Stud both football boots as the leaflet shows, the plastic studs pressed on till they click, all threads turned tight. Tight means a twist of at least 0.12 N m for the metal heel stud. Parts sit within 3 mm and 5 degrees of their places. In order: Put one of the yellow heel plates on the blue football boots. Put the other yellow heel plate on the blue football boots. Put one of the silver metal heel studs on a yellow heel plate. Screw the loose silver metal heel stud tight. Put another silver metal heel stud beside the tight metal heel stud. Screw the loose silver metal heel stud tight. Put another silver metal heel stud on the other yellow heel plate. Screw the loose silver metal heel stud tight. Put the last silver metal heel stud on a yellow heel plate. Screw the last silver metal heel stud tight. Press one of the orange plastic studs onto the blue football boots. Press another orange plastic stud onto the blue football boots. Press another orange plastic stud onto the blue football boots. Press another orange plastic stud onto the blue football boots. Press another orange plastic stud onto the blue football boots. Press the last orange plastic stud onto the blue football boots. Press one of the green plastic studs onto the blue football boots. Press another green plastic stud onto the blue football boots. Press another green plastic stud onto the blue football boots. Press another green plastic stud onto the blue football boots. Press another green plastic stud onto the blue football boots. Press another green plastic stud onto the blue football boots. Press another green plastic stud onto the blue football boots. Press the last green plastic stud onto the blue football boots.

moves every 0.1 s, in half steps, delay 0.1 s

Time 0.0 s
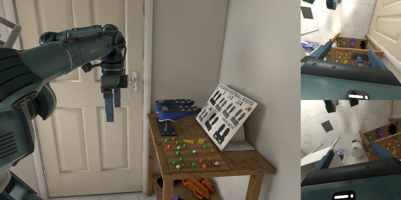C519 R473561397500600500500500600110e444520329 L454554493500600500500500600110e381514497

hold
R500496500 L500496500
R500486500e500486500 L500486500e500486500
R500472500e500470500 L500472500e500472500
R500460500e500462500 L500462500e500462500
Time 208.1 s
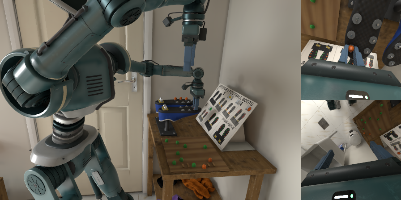C519 R533526415500600500526500596110e486484357 L569608531500600500487500599016e494551547

hold
L498494499
hold
L500498500
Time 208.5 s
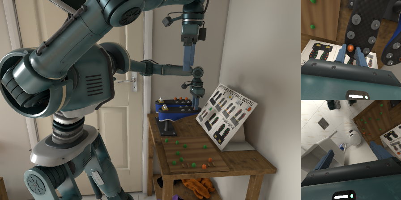C519 R533526415500600500526500596110e486484357 L568607531501600500487500599028e494550547

L500480500
L502460494
L503462461499494502500
L506476425499486502500
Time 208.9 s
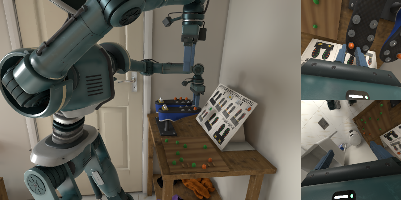C519 R533526415500600500526500596110e486484357 L568602531500600500487500599028e494549547

L506498402500476500500
L506516395500470500500
L507528393500462500500
L508536396500456500500
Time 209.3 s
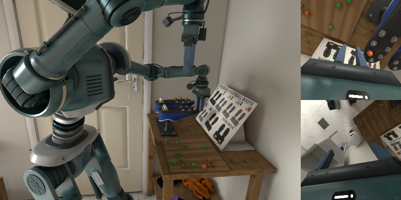C519 R533526415500600500526500596110e486484357 L570602508500600500467500594028e501555541

L507542398498454499500
L507544400498454501500
L506548402499454502500
L506552402500454500500
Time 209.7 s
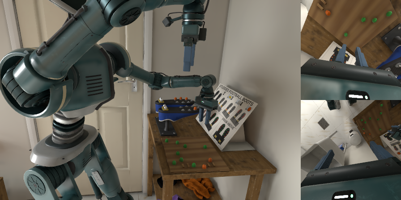C519 R533526415500600500526500596110e486484357 L572611486500600500437500577028e509566529

L506556404500452500500
L507558408500454500500
L507560414498460499500e514530433
L506560425498466499500e510524438
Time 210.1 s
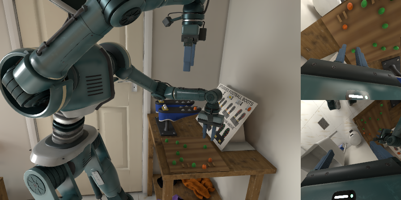C519 R533526415500600500526500596110e486484357 L573623464499600500414499551028e514575512

L504552445501474498500
L502540465501482498500
L501522484
L501506496498498499500
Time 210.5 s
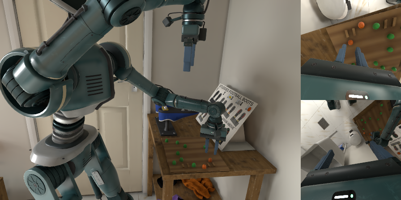C519 R533526415500600500526500596110e487484357 L574634454500600501406500535028e515579501

hold
hold
L500516500
L499532502
